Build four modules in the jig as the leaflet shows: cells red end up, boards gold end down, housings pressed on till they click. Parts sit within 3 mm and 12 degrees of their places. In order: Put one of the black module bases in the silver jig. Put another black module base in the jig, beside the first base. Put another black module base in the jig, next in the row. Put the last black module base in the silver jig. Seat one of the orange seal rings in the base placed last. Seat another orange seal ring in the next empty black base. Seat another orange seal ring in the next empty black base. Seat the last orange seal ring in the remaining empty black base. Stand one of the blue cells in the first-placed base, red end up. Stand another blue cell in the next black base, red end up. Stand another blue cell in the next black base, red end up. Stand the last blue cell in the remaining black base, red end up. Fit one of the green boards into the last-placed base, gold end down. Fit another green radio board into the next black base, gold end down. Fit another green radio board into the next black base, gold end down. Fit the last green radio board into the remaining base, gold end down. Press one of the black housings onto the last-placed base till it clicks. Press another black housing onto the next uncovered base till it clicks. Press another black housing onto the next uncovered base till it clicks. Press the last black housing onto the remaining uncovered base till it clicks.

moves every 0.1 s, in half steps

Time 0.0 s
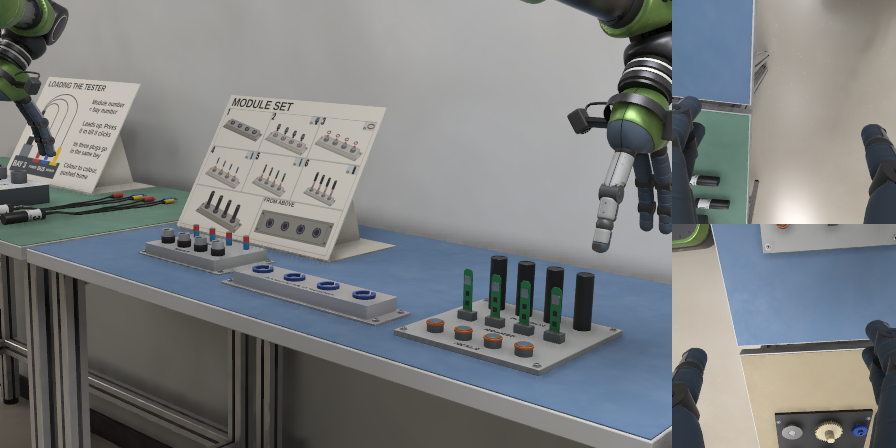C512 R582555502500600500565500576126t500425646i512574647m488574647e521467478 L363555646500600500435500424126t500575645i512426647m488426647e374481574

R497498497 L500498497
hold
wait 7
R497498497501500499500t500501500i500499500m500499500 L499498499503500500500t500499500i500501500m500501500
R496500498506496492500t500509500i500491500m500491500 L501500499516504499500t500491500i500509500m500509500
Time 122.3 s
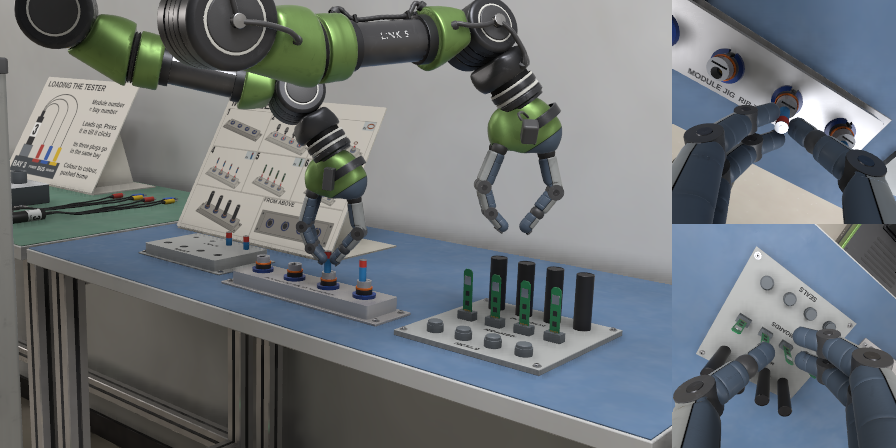C512 R556560537493600494400493504015t500484645i512516647m488516647e467501498 L499582583492600503595509470004t500512645i512488648m488494645e405497574

Lt500505500m500492501
Li500496500m500492502
Lt500502501i500499500
hold
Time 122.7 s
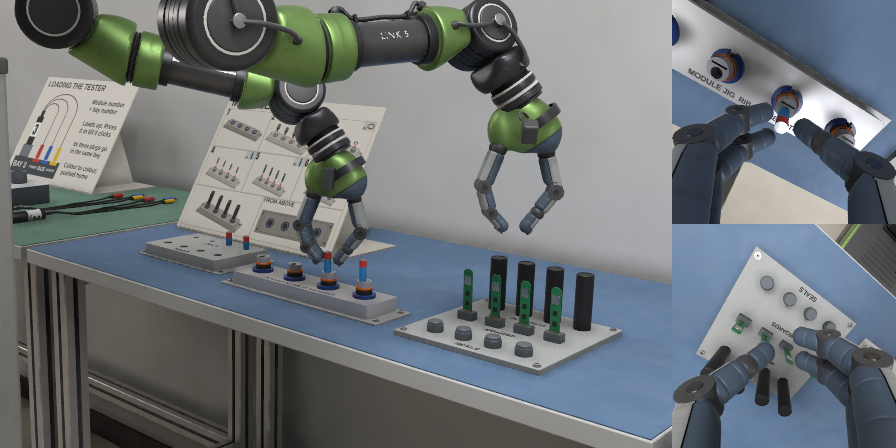C512 R556560537493600494400493504015t500484645i512516647m488516647e467501498 L499582583492600503595509470016t500517645i512483647m488485646e405497574

L497496500
L497492500m500499500
L497482500
L497472500
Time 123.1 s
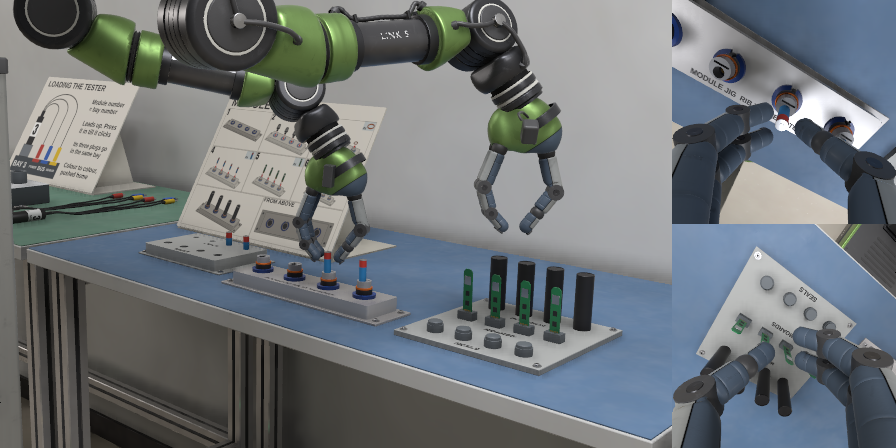C512 R556560537493600494400493504015t500484645i512516647m488516647e467501498 L499581583492600503595509470017t500517646i512483647m488484646e405497574

L493464504t500502500i500499500m500498500
L484464521
L470470544
L453484572
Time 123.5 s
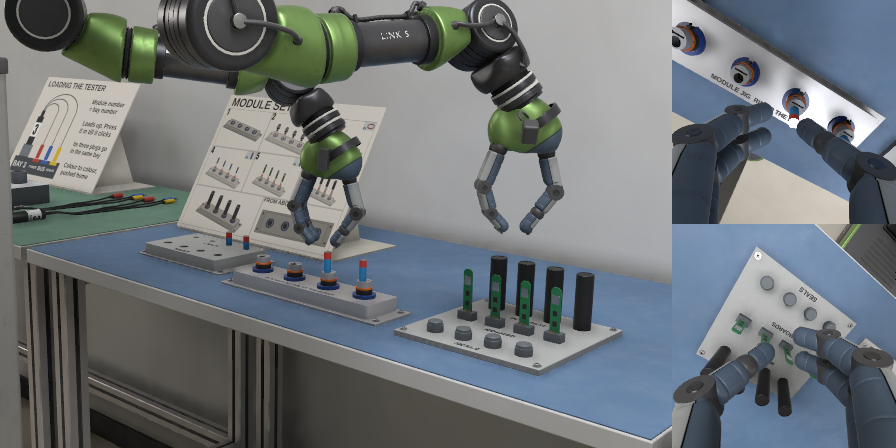C512 R556560537493600494400493504015t500484645i512516647m488516647e467501498 L496575587492600503595508470020t500519646i512482647m488482646e402498574

L439498595499500499500
L429508607
L425512615499500496500
L425512617499500496500
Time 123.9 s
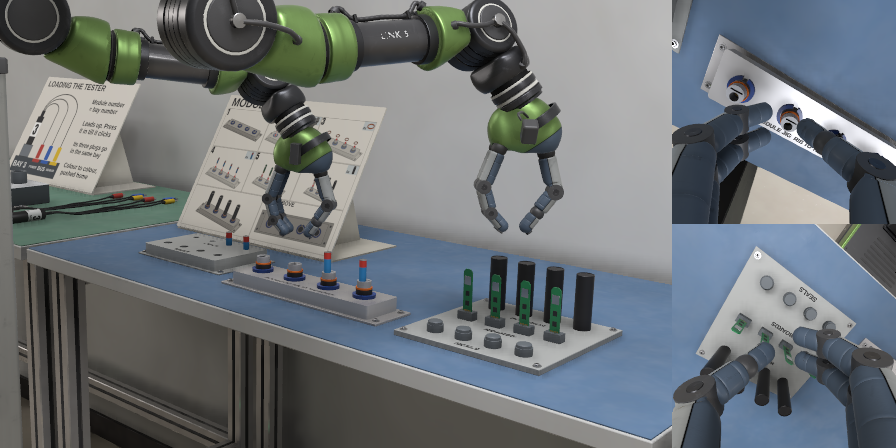C512 R556560537493600494400493504015t500484645i512516647m488516647e467501498 L485576605494600502595506469020t500519646i512482647m488482647e395500576

L425512617499500496500
L425512617499500496500
L424512616
L424512616500500497500
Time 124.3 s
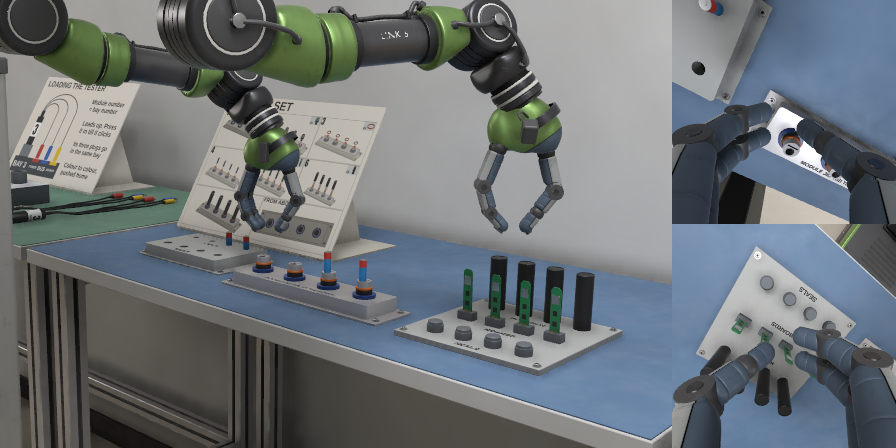C512 R556560537493600494400493504015t500484645i512516647m488516647e467501498 L473579625496600501595504469020t500519646i512482647m488482647e392500578

L425510617500500497500
L425512617499500496500
L428512615
L432514605500500497500
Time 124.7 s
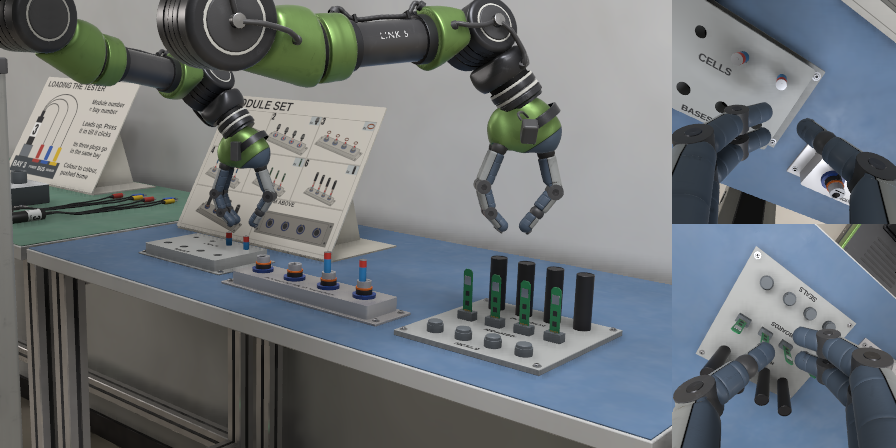C512 R556560537493600494400493504015t500484645i512516647m488516647e467501498 L461581644499600500595501469020t500519646i512482647m488482647e392499585

L443514588500500497500
L459518561
L475516537
L487512516
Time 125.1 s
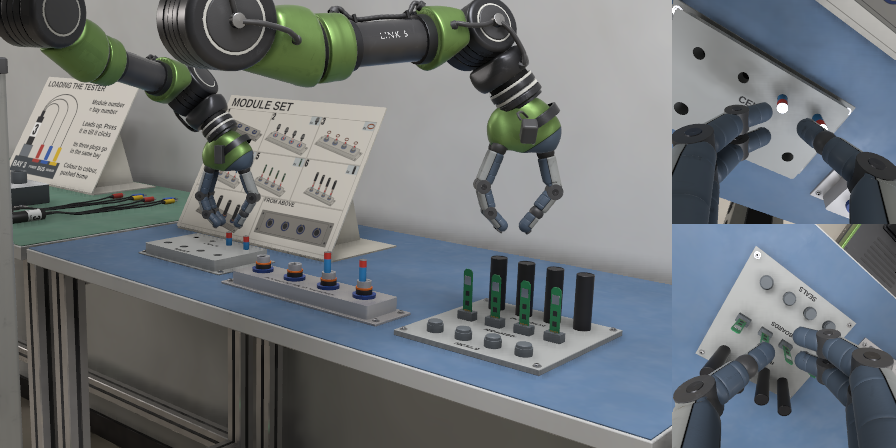C512 R556560537493600494400493504015t500484645i512516647m488516647e467501498 L455584654500600499595499469020t500519646i512482647m488482647e393497592

hold
hold
hold
L499510499
L499520499
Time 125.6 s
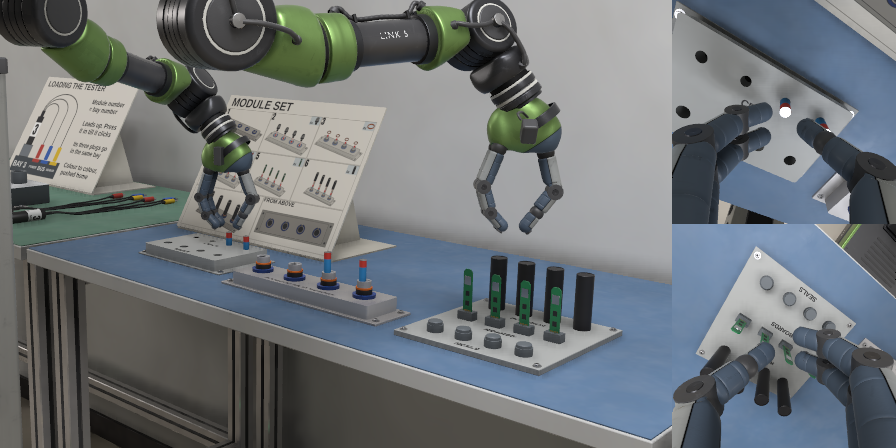C512 R556560537493600494400493504015t500484645i512516647m488516647e467501498 L454584655500600500595500469020t500519646i512482647m488482647e394497593

L500528500501500499500
L500528500
L500522500
L499516499
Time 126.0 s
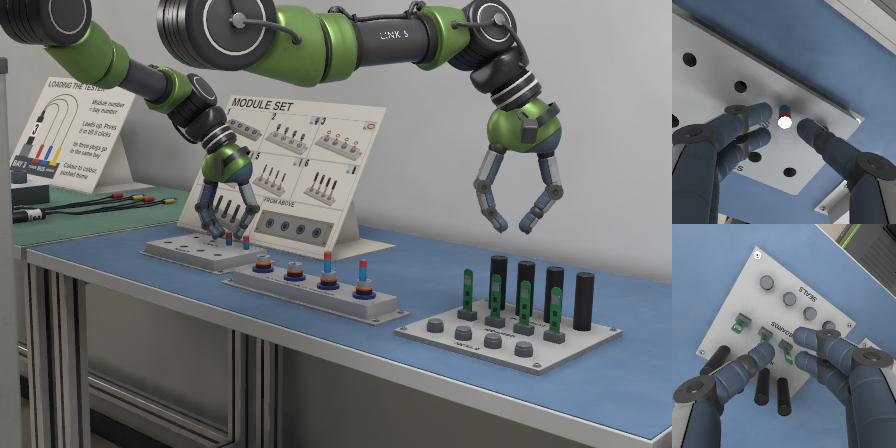C512 R556560537493600494400493504015t500484645i512516647m488516647e467501498 L455589655501600500595500469020t500519646i512482647m488482647e395496594

hold
hold
hold
Lt500495500i500505500m500504500
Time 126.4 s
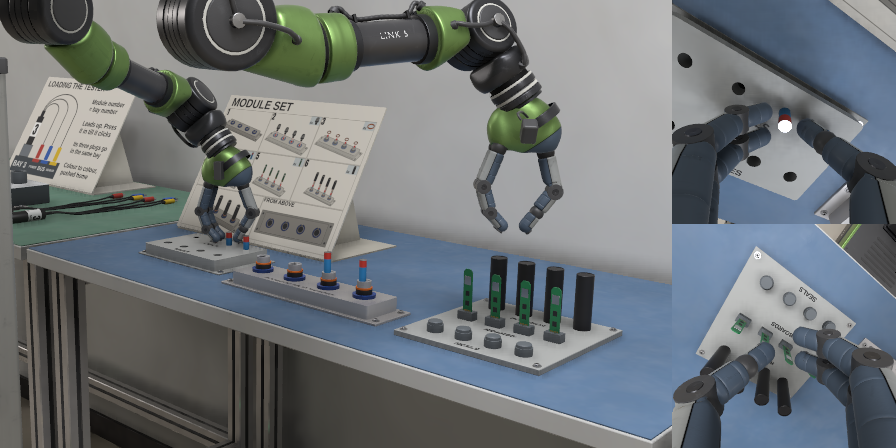C512 R556560537493600494400493504015t500484645i512516647m488516647e467501498 L455590655501600500595500469020t500519646i512482647m488482647e395496595

Li500506500m500505500
Lt500494500i500506500
Lt500494500i500506500m500505500
Lt500494500i500506500m500505500
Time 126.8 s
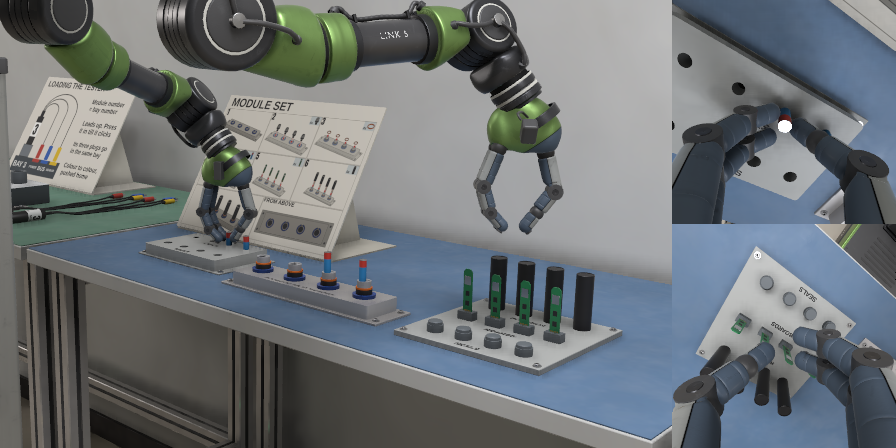C512 R556560537493600494400493504015t500484645i512516647m488516647e467501498 L455590655501600500595500469007t500512646i512489647m488488647e395496595

Lt500494500i500506500m500505500
Lt500500499i500501499m500505500
Lm500505500
Lt500497499i500505498m500501500
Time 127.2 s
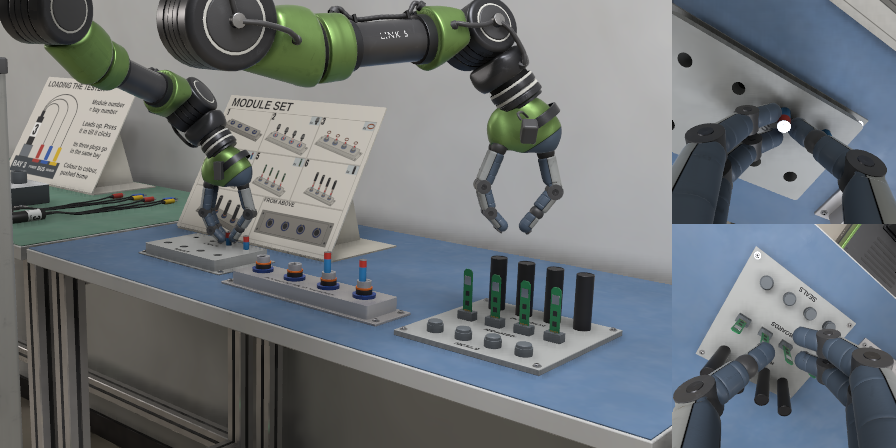C512 R556560537493600494400493504015t500484645i512516647m488516647e467501498 L454590655501600500595500469004t500512645i512489647m488493647e395496595

Lt500493498i500507498m500502499
Lt500491497i500508498m500502498
Lt500492497
Li500509497
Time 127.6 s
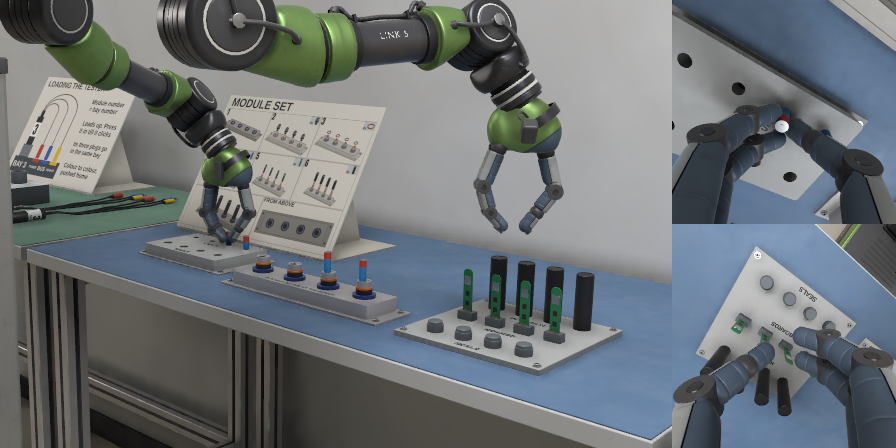C512 R556560537493600494400493504015t500484645i512516647m488516647e467501498 L455590655501600500595500469000t500509645i512489648m488495645e395496595

hold
Lt500494498
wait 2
L499488499
L499478499
L499460499
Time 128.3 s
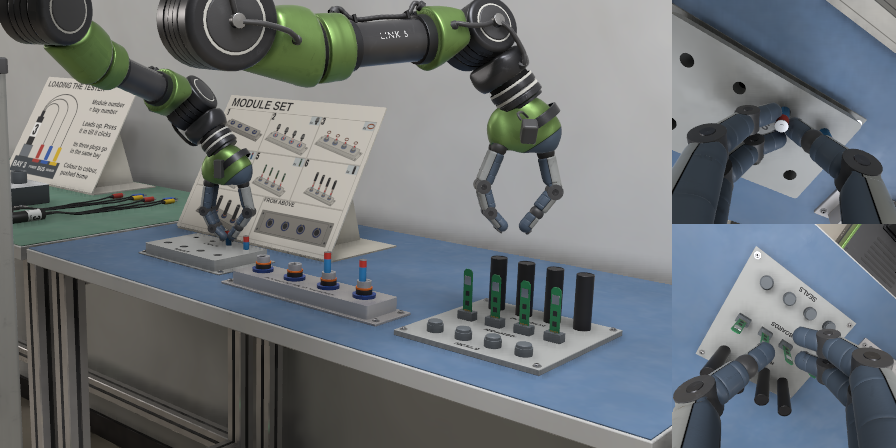C512 R556560537493600494400493504015t500484645i512516647m488516647e467501498 L455589655501600500595500469000t500509645i512489648m488496645e395496594

L500448494
L507444484499500501500
L517448466497500503500
L533462439493500504500
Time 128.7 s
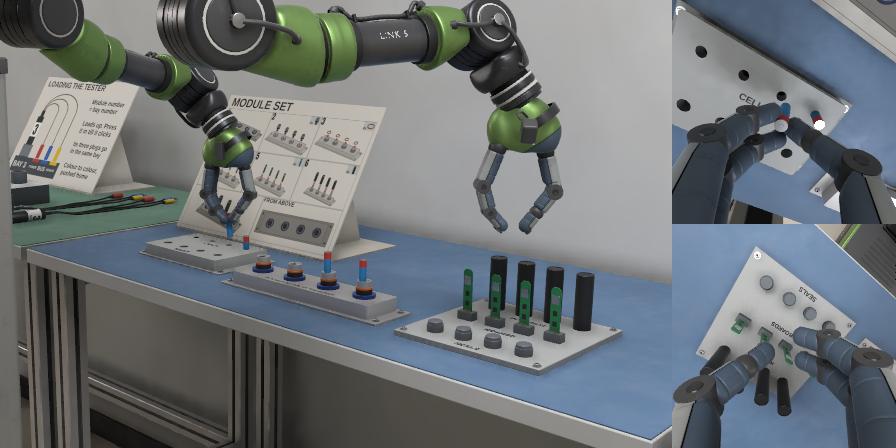C512 R556560537493600494400493504015t500484645i512516647m488516647e467501498 L456581653500600500595500469000t500509645i512489648m488496645e393498590

L547472417492500506500
L557484398487500507500
L561488391487500507500
L561492388484500510500
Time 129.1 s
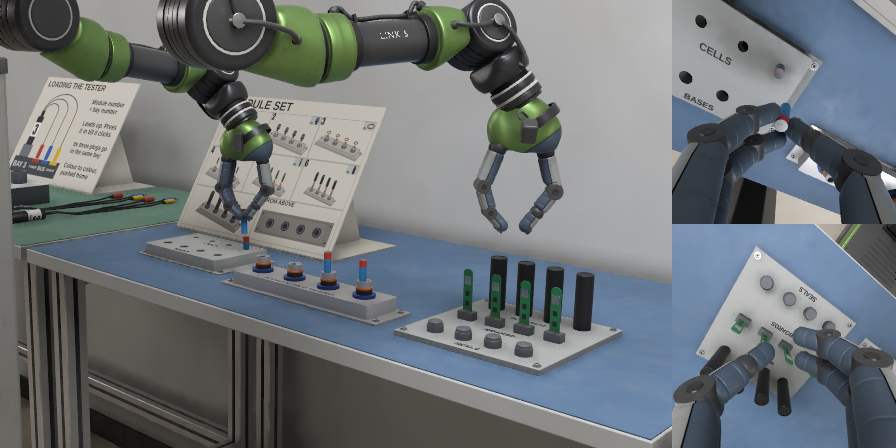C512 R556560537493600494400493504015t500484645i512516647m488516647e467501498 L464577638496600494595502469000t500509645i512489648m488496645e393499585

L561492388483500508500
L561492388482502510500
L561492388482502510500
L559492390482500510500
